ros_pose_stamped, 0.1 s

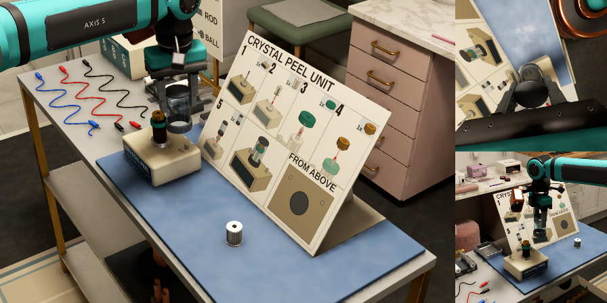R 602 -50 207, -1 0 -100, -85 52 1, 50. Camera -167 -750 820, 65 49 -58, 60 -80 0
pose: {position: {x: 0.6016, y: -0.0500, z: 0.2071}, orientation: {x: 0.489, y: -0.872, z: -0.003, w: 0.001}}
gripper: {position: 0.0502}

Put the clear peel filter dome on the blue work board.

pose: {position: {x: 0.5860, y: -0.1149, z: 0.1650}, orientation: {x: 0.310, y: -0.951, z: 0.001, w: 0.001}}
gripper: {position: 0.0405}
